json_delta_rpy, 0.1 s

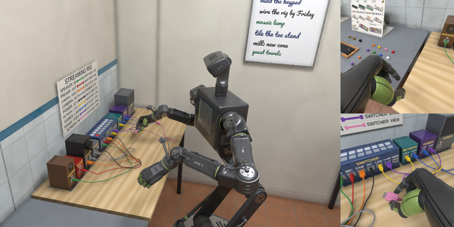R 369 -418 902, 57 19 -80, 29 -96 -2, 7, tips 16 32 124, 15 63 126, 7 45 62, -10 43 56, -22 42 51. L 474 216 981, 16 -46 -87, -95 -31 -1, 10, tips 15 -29 124, 15 -65 126, 6 -43 74, -10 -40 66, -21 -39 59. Base. Camera 723 1289 1826, -29 -86 -42, -95 30 4

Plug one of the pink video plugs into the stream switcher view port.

{"right": {"position": {"x": 2.9, "y": -9.9, "z": -1.5}, "rotation": {"roll": -0.2, "pitch": 0.2, "yaw": -4.0}, "grip": 0.00}, "left": {"grip": 0.10}}
